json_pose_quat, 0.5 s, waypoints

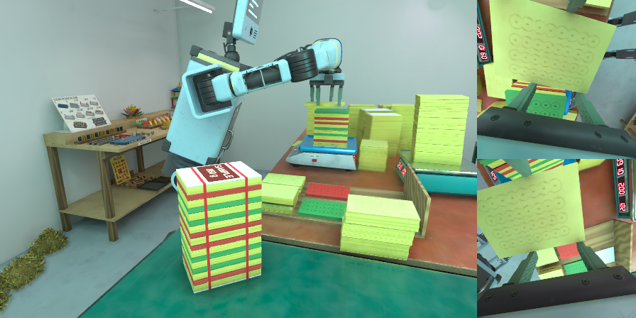R 509 -51 340, 0 -4 -100, 94 -33 1, 76. L 499 86 338, 0 2 -100, -95 33 0, 75. Base. Camera 274 -1386 464, -11 96 -27, 99 11 -2
{"right": {"position": [0.509, -0.051, 0.340], "rotation": [0.014, 0.815, 0.580, -0.011], "gripper": 0.076}, "left": {"position": [0.499, 0.086, 0.338], "rotation": [0.008, -0.580, 0.814, 0.007], "gripper": 0.075}, "base": [0.000, 0.000, 0.000]}

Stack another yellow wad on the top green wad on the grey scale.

{"right": {"position": [0.508, -0.048, 0.342], "rotation": [0.010, 0.815, 0.580, -0.009]}, "left": {"position": [0.499, 0.085, 0.339], "rotation": [0.006, -0.579, 0.815, 0.004]}, "base": [0.017, 0.011, 0.048]}
